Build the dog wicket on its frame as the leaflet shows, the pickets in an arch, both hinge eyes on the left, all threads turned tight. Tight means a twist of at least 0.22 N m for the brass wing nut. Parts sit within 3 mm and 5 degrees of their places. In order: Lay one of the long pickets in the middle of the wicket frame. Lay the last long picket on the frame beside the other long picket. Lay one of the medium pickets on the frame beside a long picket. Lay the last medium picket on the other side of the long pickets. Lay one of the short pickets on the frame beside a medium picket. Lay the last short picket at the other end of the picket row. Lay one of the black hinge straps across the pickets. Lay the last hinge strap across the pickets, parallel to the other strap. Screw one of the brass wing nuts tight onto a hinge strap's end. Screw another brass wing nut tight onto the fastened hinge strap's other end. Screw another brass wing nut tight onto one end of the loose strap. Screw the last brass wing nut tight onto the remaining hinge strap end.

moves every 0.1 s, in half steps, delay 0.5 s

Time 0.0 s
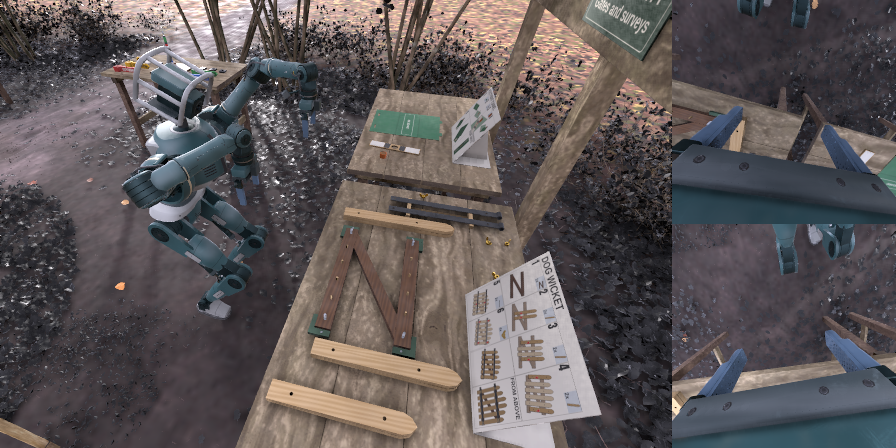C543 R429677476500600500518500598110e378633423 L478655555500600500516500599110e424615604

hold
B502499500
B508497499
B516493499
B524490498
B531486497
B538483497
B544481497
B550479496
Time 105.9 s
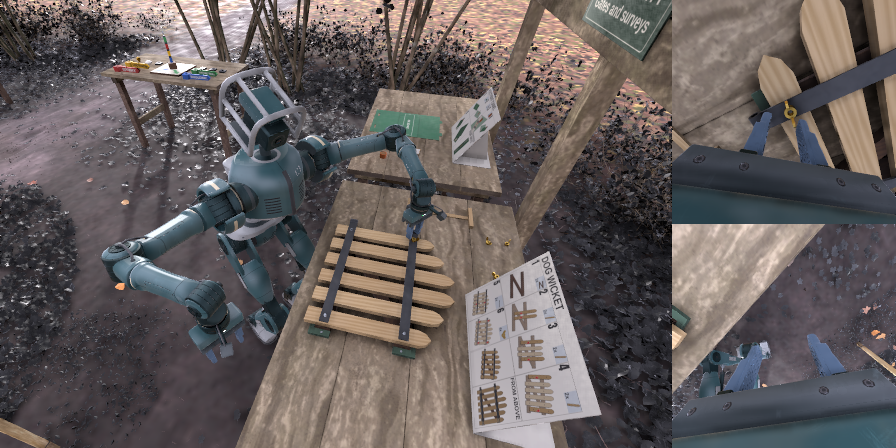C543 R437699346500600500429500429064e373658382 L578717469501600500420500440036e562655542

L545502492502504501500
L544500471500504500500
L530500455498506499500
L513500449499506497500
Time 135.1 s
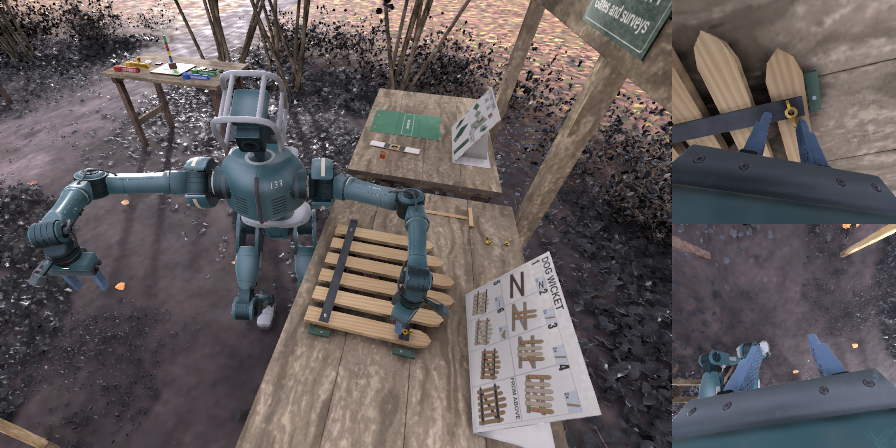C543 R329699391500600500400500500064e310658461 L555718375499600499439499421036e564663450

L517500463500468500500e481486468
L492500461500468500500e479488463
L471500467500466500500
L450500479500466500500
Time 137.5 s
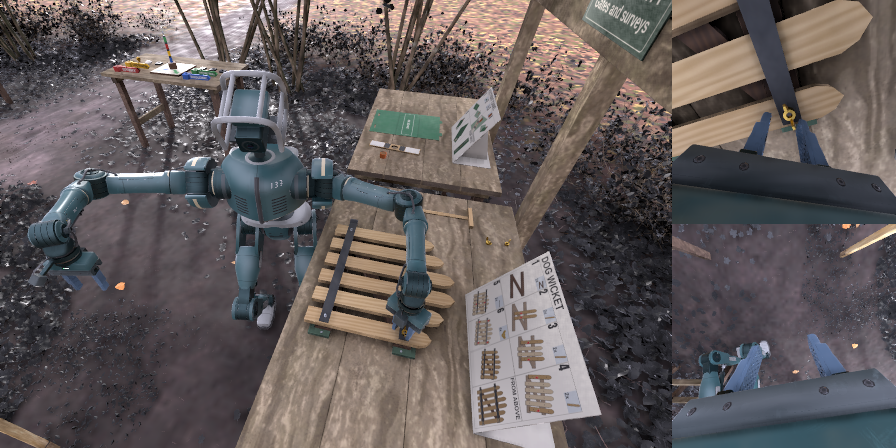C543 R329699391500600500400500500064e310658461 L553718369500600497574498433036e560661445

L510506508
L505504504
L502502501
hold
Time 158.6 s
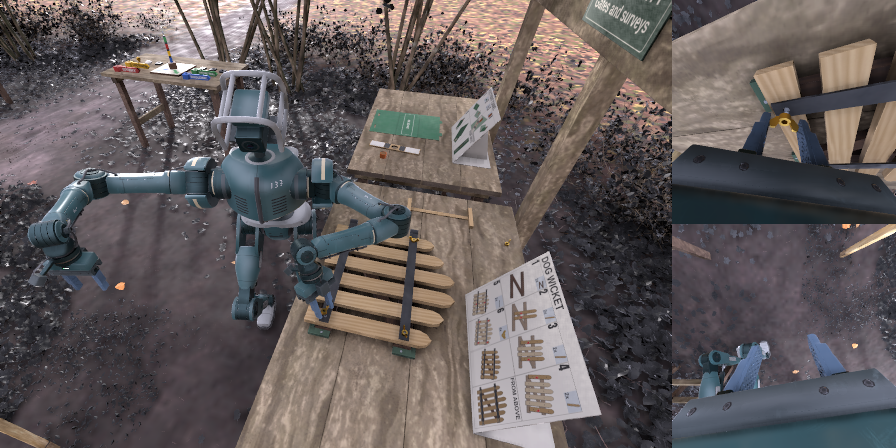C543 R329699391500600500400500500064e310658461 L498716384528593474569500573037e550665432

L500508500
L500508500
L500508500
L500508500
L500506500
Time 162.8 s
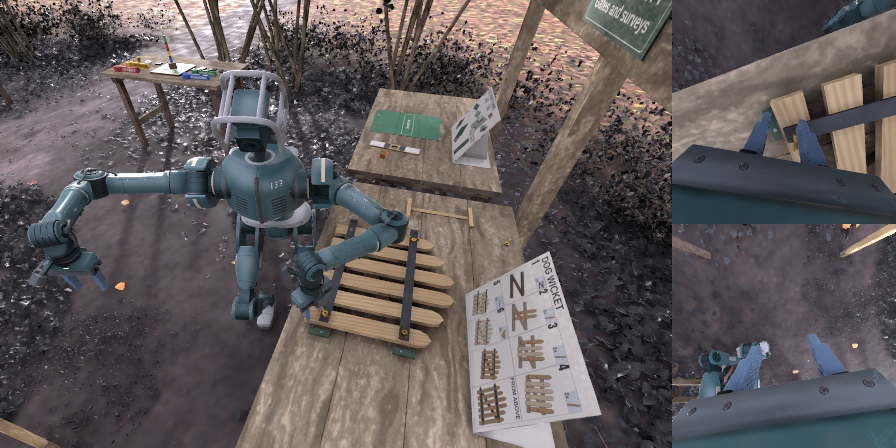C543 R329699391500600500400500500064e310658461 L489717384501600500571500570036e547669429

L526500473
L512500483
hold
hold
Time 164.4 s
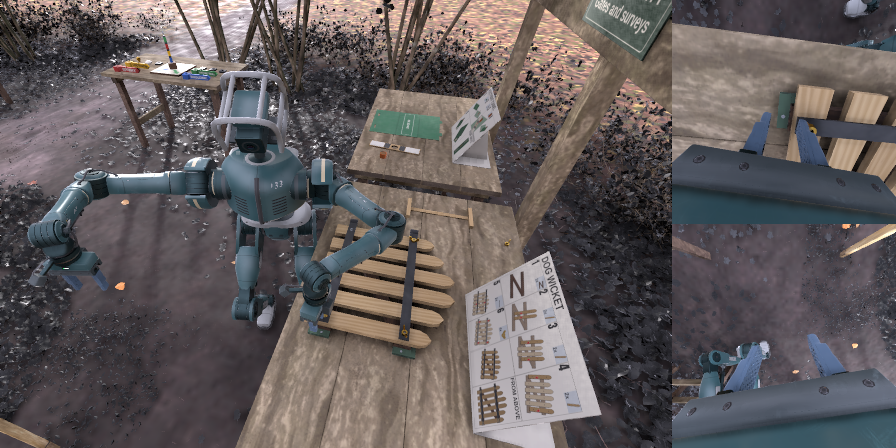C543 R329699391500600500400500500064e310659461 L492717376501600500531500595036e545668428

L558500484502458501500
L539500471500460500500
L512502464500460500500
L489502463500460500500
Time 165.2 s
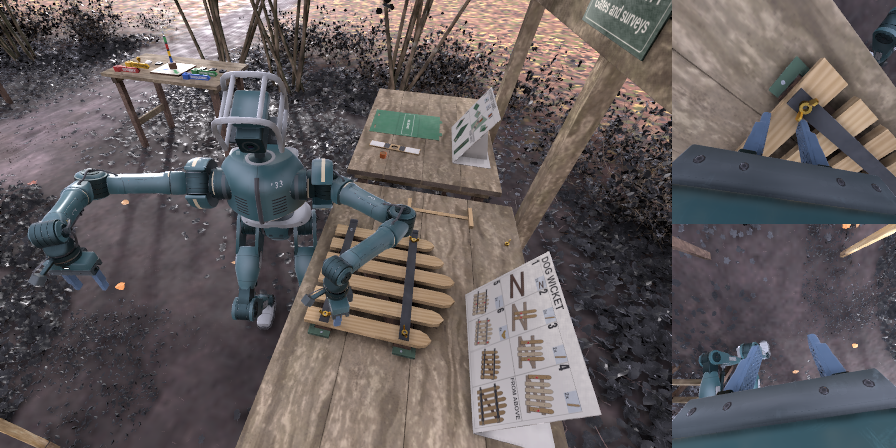C543 R329699391500600500400500500064e310659461 L506717379500600500470500596037e554669436

L490500543500460500500e518492517
L507500553500460500500
L527502551500460500500
L542502544500460500500
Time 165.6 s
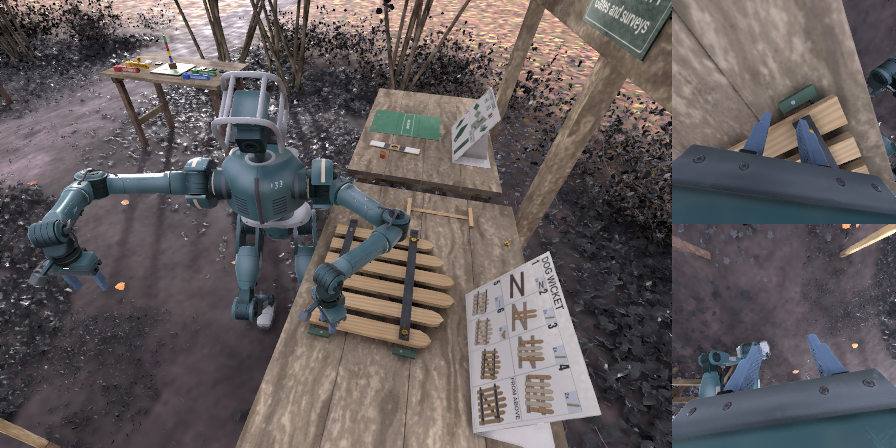C543 R329699391500600500400500500064e310659461 L500718374501600500443501582036e549669431

L548500527502458501500
L544500502502458501500
L530500479500460500500
L519500462500460500500
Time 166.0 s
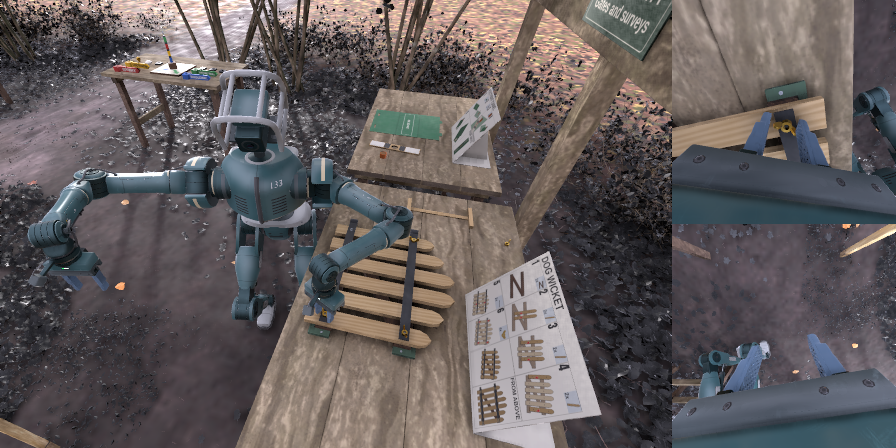C543 R329699391500600500400500500064e310658461 L498718383501600499421501561036e551668433

L498500455500460500500
L480500459500458500500
L468500476498458499500
L462502500498460499500
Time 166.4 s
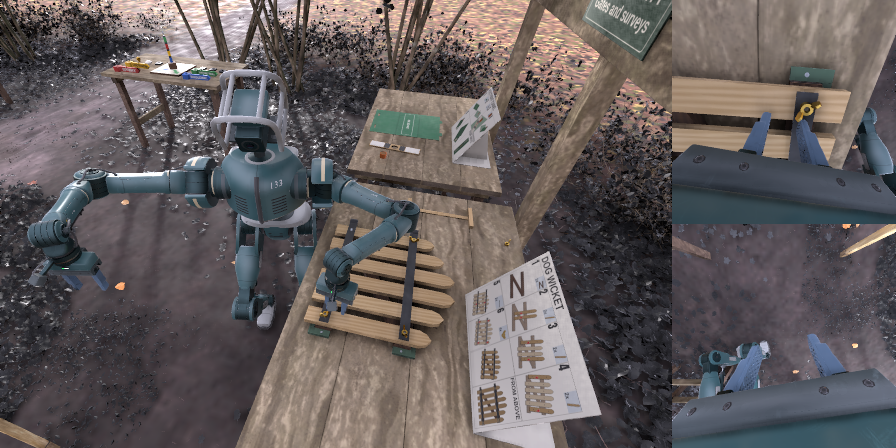C543 R329699391500600500400500500064e310658462 L507718387500600500406500534037e558669441

L461502527500460500500
L465500547500460500500
L482500559500460500500e518492521
L498500561500460500500
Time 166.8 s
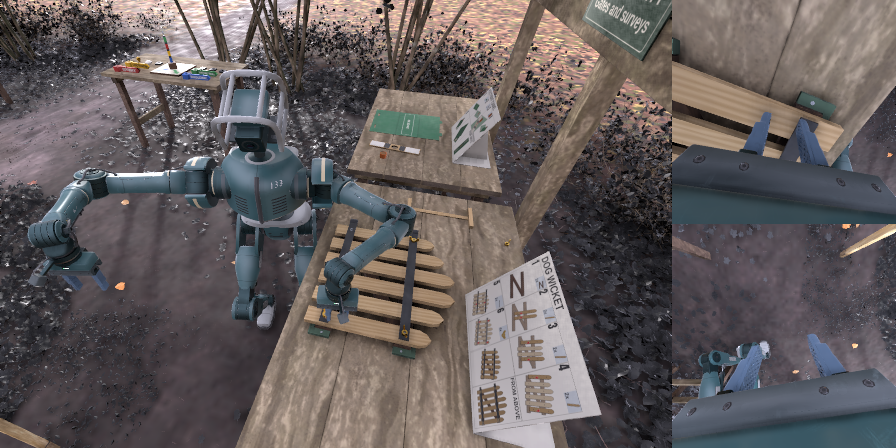C543 R329699391500600500400500500064e310658461 L506718379500600500400500504036e554669436

L516500546499458502500
L531500527501458503500
L539502503502458501500
L540502482503460499500
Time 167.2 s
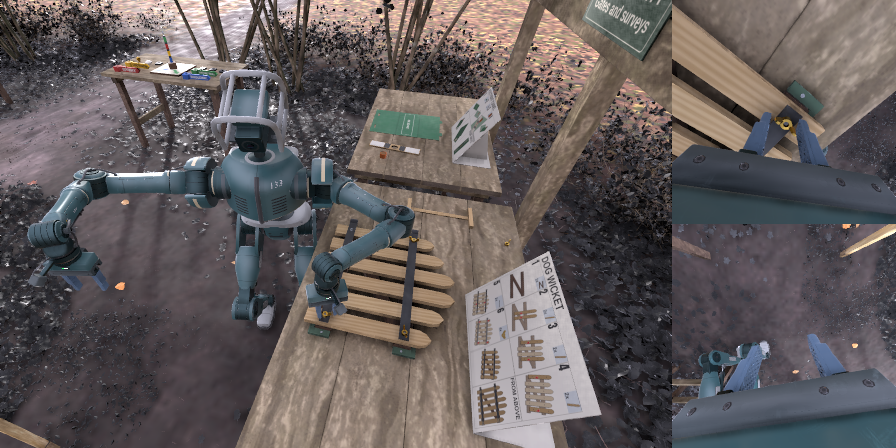C543 R329699391500600500400500500064e310658461 L499718385501600500403501474036e553669435

L527500463500460500500
L517500457500462500500
L512500464500476500500
L512500472
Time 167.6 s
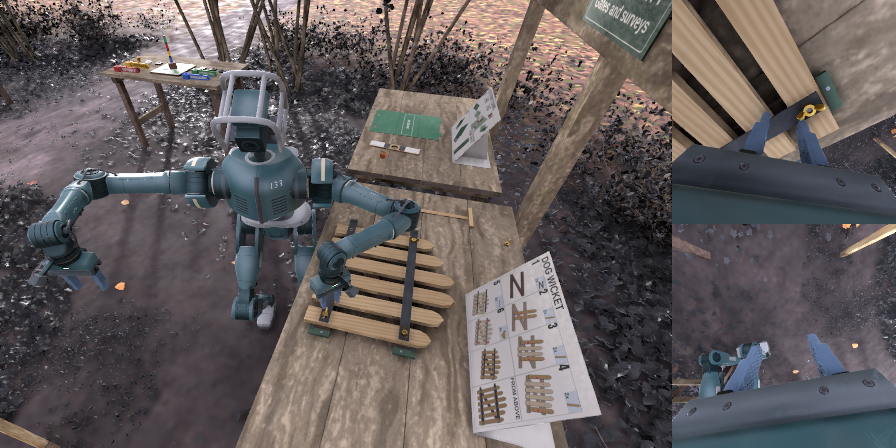C543 R329699391500600500400500500064e310658461 L503718393500600500416500446037e559668442

L494500468
L471502467
L455506489
L455510514
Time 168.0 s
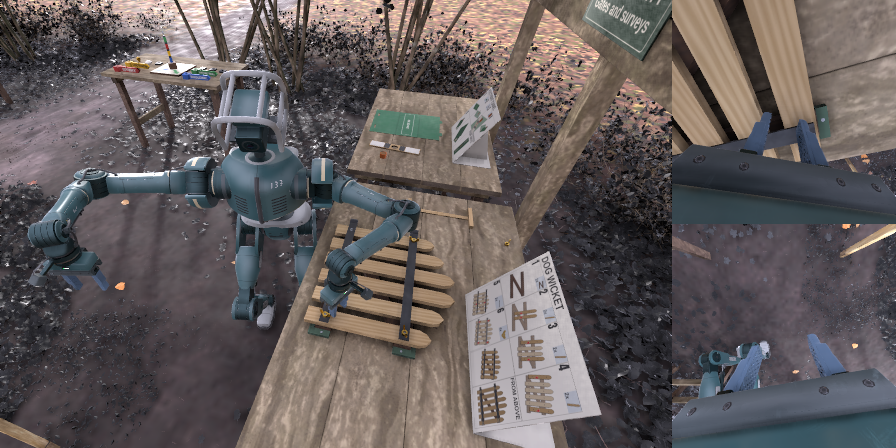C543 R329699391500600500400500500064e310658461 L508718386500600501434500424036e559668442

L473508518
hold
L500500500
hold
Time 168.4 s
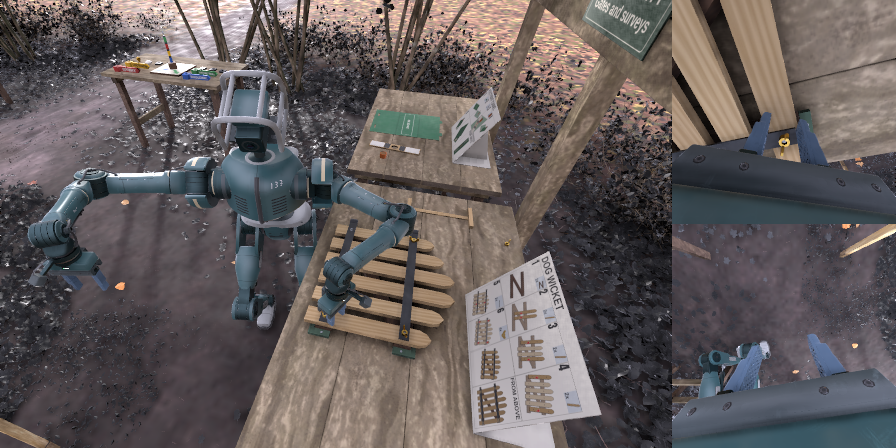C543 R329699391500600500400500500064e310658461 L505719380500600500436500424036e555668437

L497500501
L491502508
L485506514
L488504511
hold
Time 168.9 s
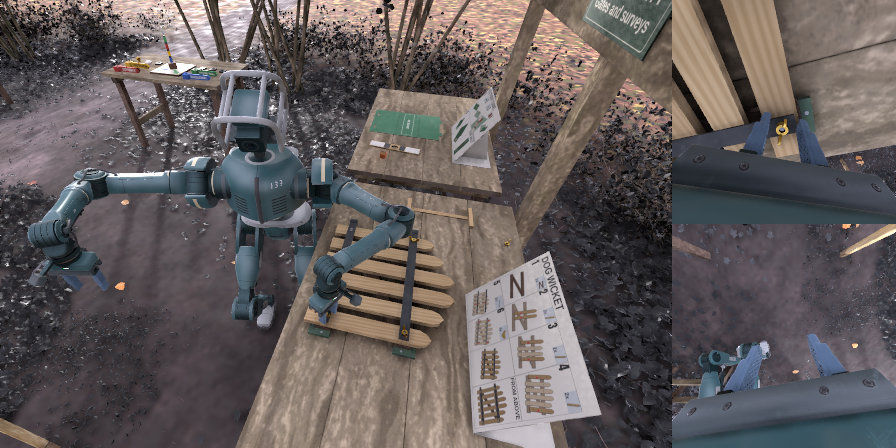C543 R329699391500600500400500500064e310658461 L500720382500600500435500424036e553669435

L500500500
hold
hold
L503500499500502500500
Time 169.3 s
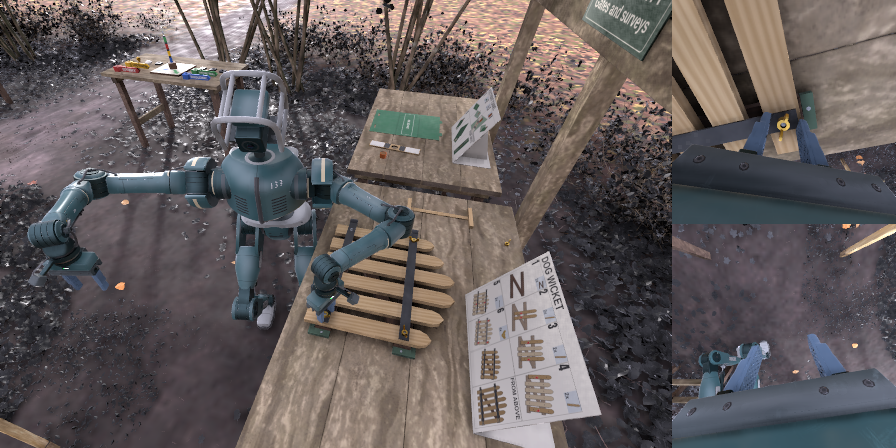C543 R329699391500600500400500500064e310658461 L498720384500600500435500424036e553669435

L503500499500504500464
hold
hold
hold
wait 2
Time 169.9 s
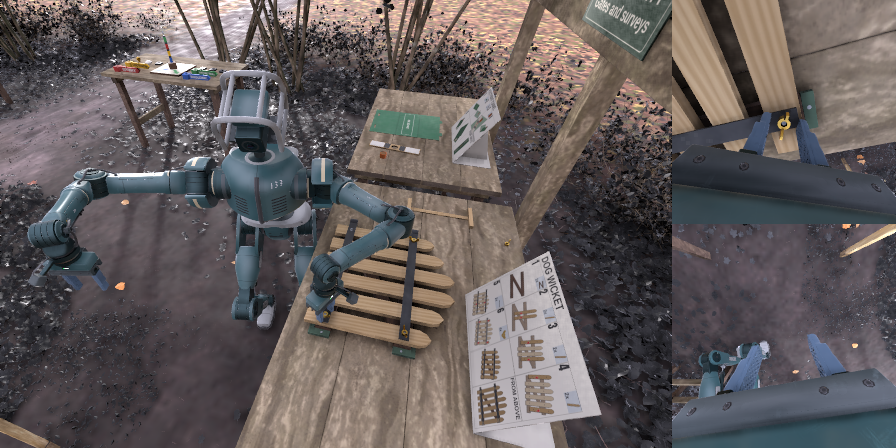C543 R329699391500600500400500500064e310658461 L498720384500600500435500424036e553669435

hold
hold
L500500500500538500500
L500500500500576500500e500496500
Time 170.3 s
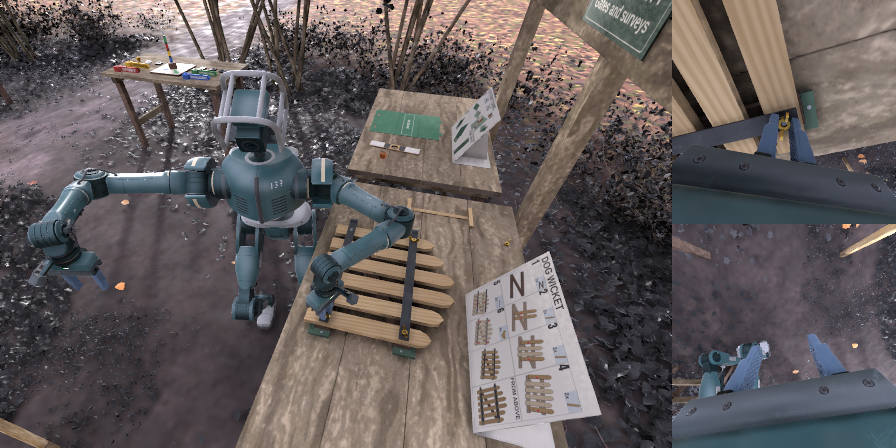C543 R329699391500600500400500500064e310658461 L498720384500600500434500425016e553669435

L500500500501588498500
L502500501500588500500
L502500501500590500500
L502500501500590500500
L502500501500590500500
L502500501500590500500
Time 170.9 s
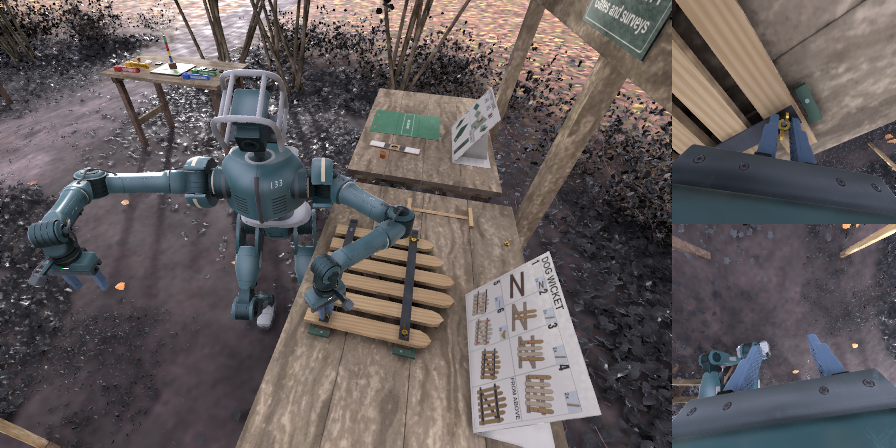C543 R329699391500600500400500500064e310658461 L498720384500600500412500452016e553669435

L502500501500590500500e498492499
L502500501500590500500
L502500501499590497500
L502500501498588499500
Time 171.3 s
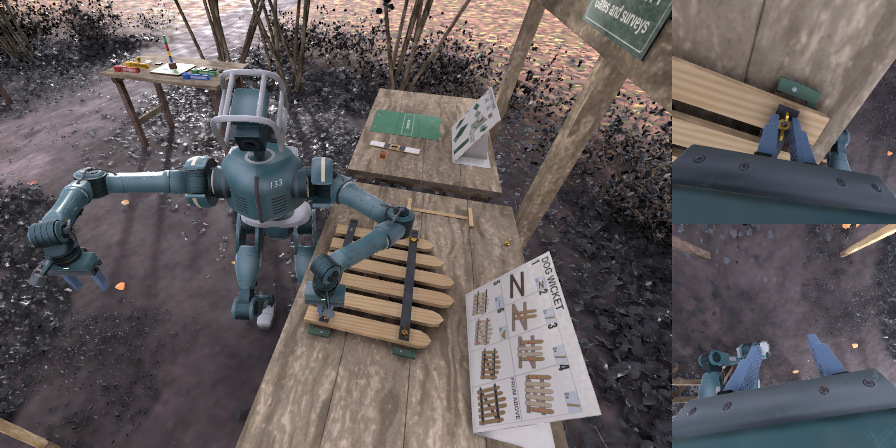C543 R329699391500600500400500500064e310658462 L498721384500600500401500517016e553670435

L502500501500590500500
L501500498501590498500
L501500498501590498500
L500500500500590500500
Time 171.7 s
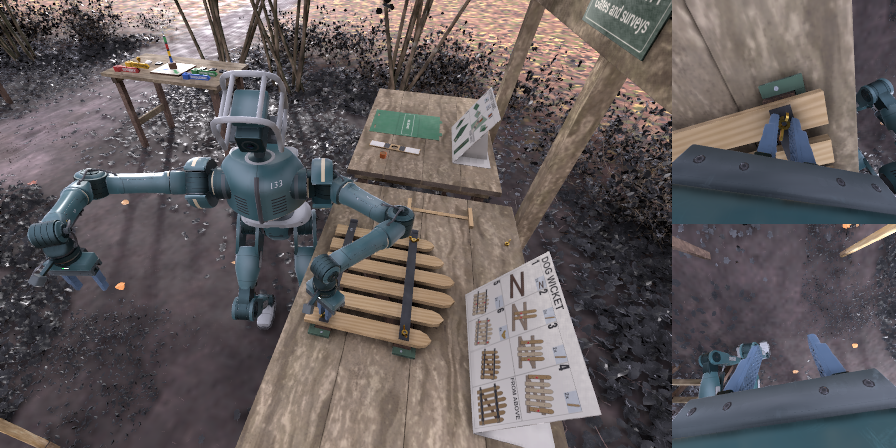C543 R329699391500600500400500500064e310658461 L498721384500600500433500574016e553669435

L500500500500592500500
L500500500500588500500
L500500500500474500500
hold
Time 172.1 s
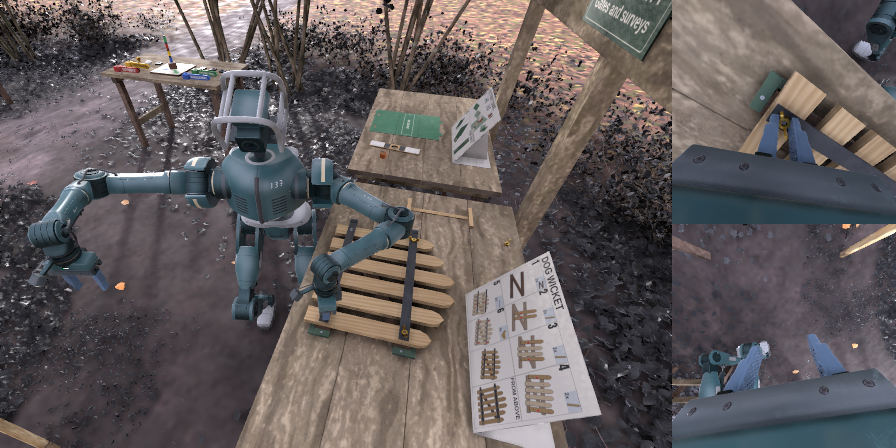C543 R329699391500600500400500500064e310658461 L498721384501600500493500600015e553670435

hold
hold
hold
L500500500500498500521
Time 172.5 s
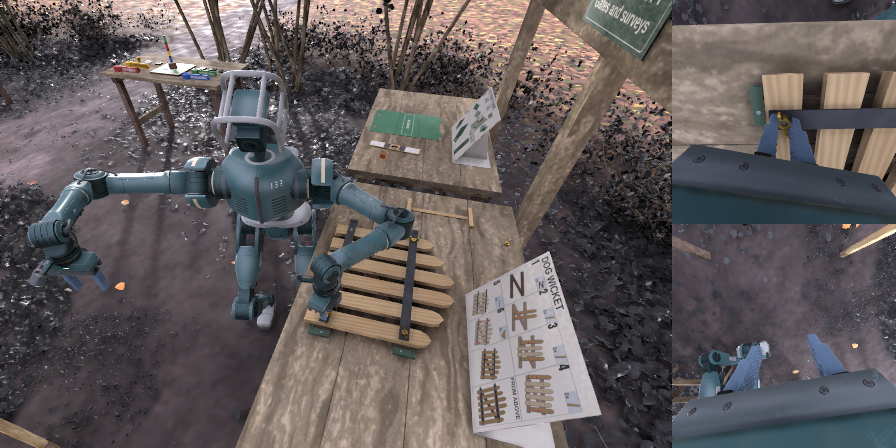C543 R329699391500600500400500500064e310658461 L498721384501600500546500589016e553671435

hold
hold
hold
hold
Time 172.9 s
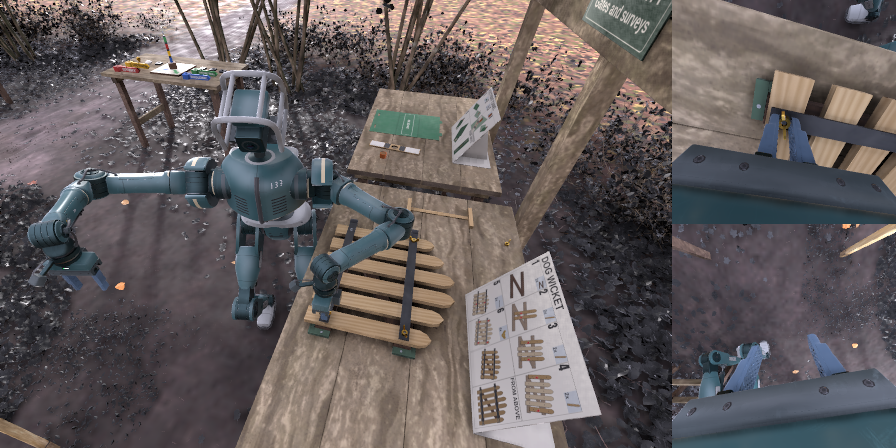C543 R329699391500600500400500500064e310658461 L498721384501600500523500597015e553671435

hold
hold
hold
L500474500
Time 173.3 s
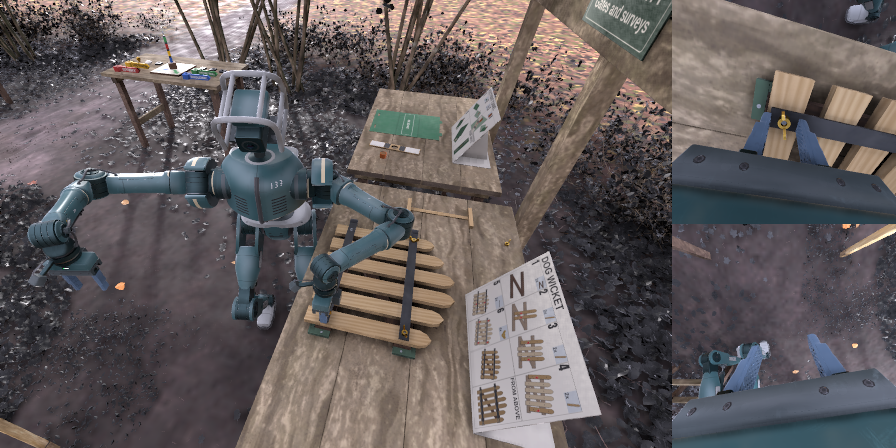C543 R329699391500600500400500500064e310658461 L498721384501600500522500597036e553671435

L505448504499496502510
L528436524501476504500
L553444548501454509500
L575466566500438513500
L585490573499430515500
L590500577497424514500
L590502577497424514500
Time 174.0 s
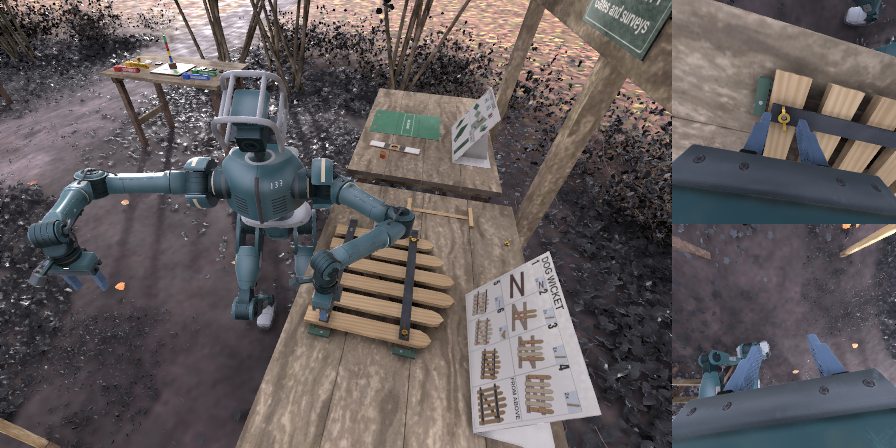C543 R329699391500600500400500500064e310658461 L499715384500600500521500598038e553669435

L592500576494424513500
L593500574492424512500
L595500575490424511500
Re500500500 L597500575489424509500e484522651
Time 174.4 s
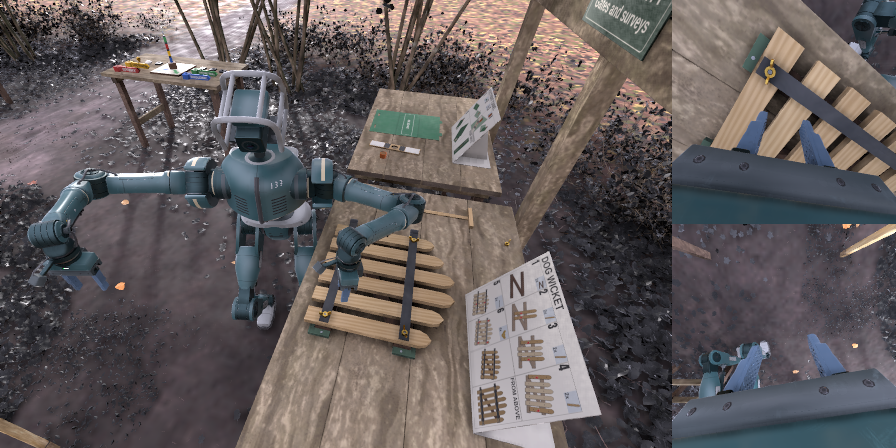C543 R329699391500600500400500500064e310658461 L513707397492600497479501598046e566669453

L597500575487424506500e470528638
L598498573488424504500e460526630
L601498577487424502500e449522620
L601498577485424499500e443522605
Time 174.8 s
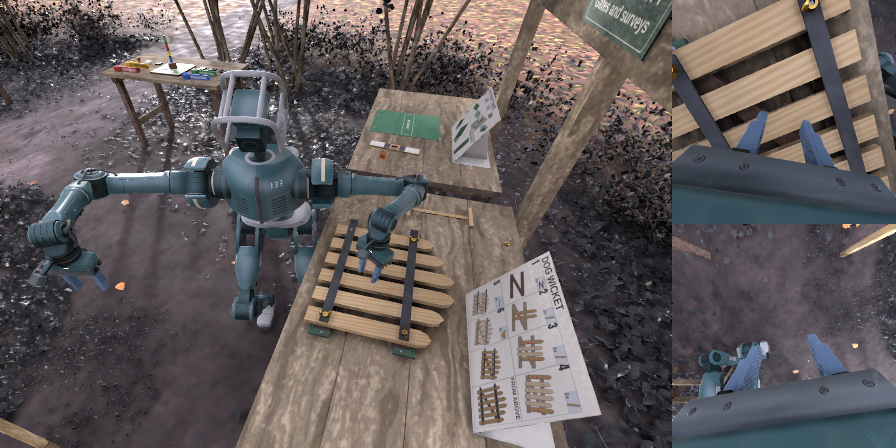C543 R329699391500600500400500500064e310658461 L533707414487598486429500570046e574671486

L603500577486424497500e441524592
L603500577487422495500e443518574
L604500580487422494500e448512560
L603498582488424492500e454508548
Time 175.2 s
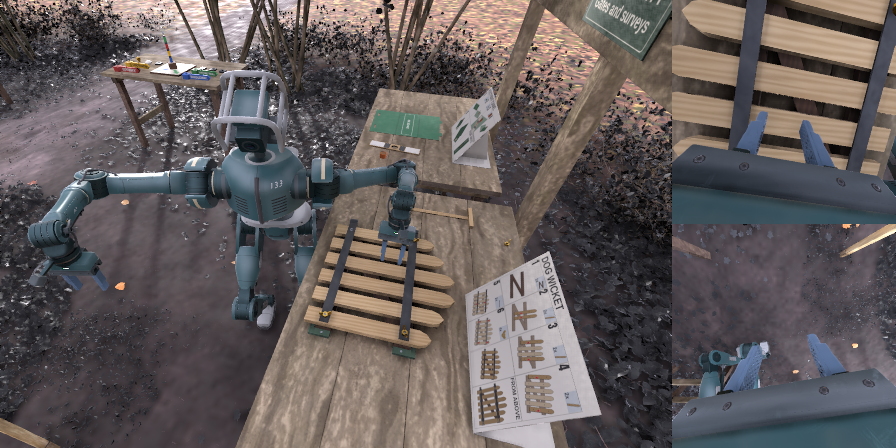C543 R329699391500600500400500500064e310658461 L554707430494595471402500520046e569676517

L603498584489424490500e459504539
L603498584491424489500e469502530
L602500585492424487500e483498513
L602498585494424485500e494498506
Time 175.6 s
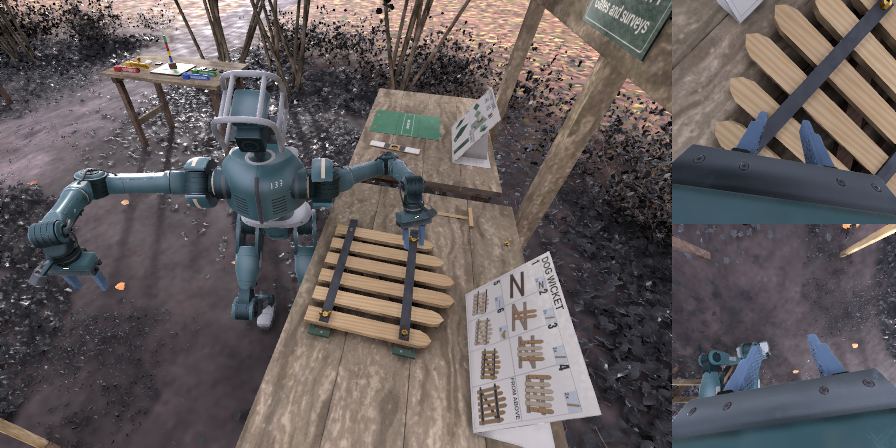C543 R329699391500600500400500500064e310658461 L576707447515591462407500463046e556681537

L603498582496428486500e508492494
L605498570498436487500e524490481
L601498545501454490500e536490468
L595498518502472494500e544490458
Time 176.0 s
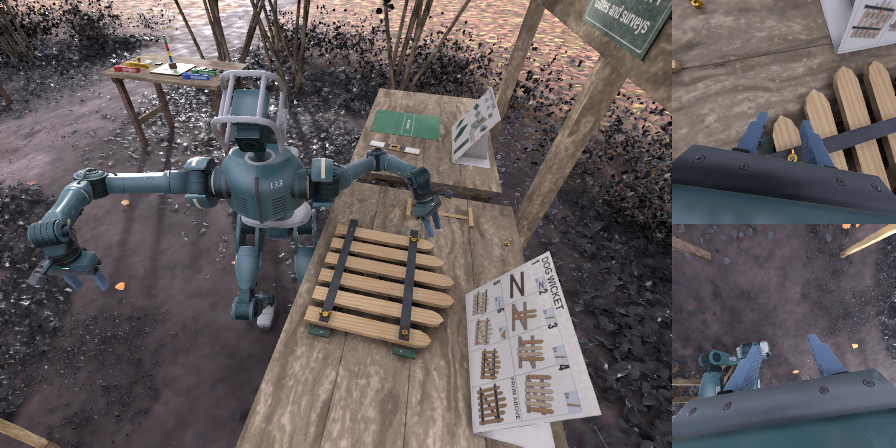C543 R329699391500600500400500500064e310658461 L598707465541587471442500419046e547682546

L592500496501486496500
L591500482
L588500477
L589498473
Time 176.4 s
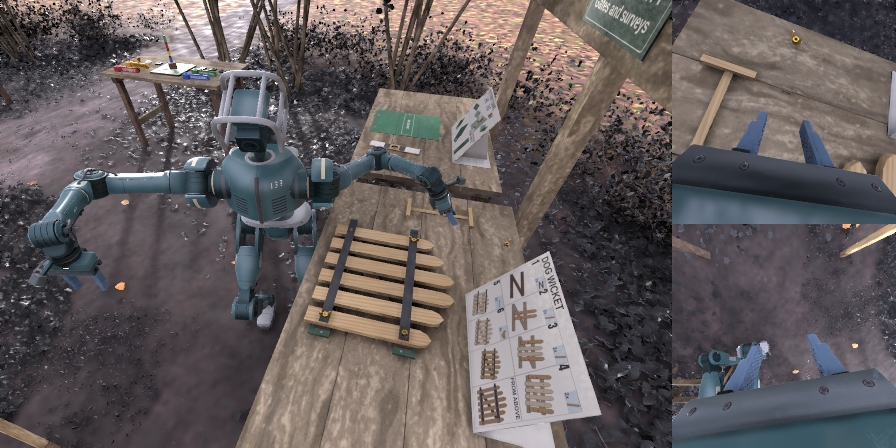C543 R329699391500600500400500500064e310658461 L620707482559581495491500400046e548681545

L589500473e546492427
L589500473e542496421
L587504473
L583510473
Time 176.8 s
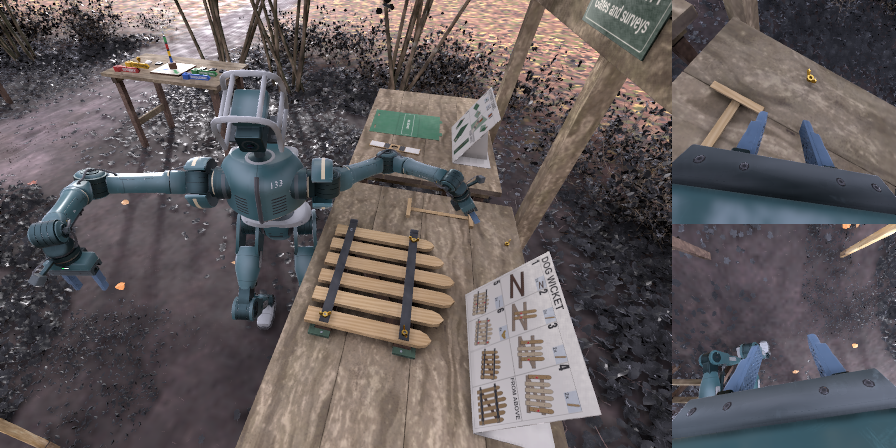C543 R329699391500600500400500500064e310658461 L641706484561579504506501400046e558679535

L563536477500502500500
L537558483
L518562489
L504554493
